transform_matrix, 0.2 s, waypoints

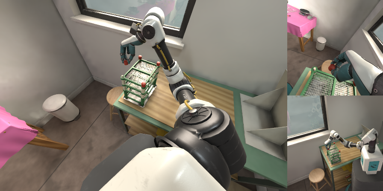R 476 -288 281, -6 22 -97, 96 28 0, 0, tips 15 39 123, 27 65 128, 6 44 121, -10 43 56, -22 42 51. Base. Head -40 52. Camera 79 -53 598, 43 -40 -81, -64 -77 4
matrix: -0.273 0.960 -0.063 0.476 0.934 0.280 0.223 -0.288 0.232 0.003 -0.973 0.281; gripper: 0.000; thumb: 0.015 0.039 0.123; index: 0.027 0.065 0.128; middle: 0.006 0.044 0.121; ring: -0.010 0.043 0.056; little: -0.022 0.042 0.051
base: 0.000 0.000 0.000
head: -0.699 0.899

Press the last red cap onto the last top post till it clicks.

matrix: -0.335 0.938 -0.086 0.452 0.911 0.346 0.226 -0.243 0.242 -0.002 -0.970 0.269; thumb: 0.016 0.064 0.111; index: 0.020 0.038 0.118; middle: 0.005 0.039 0.118; little: -0.021 0.041 0.052
base: -0.001 0.000 -0.001
head: -0.687 0.897
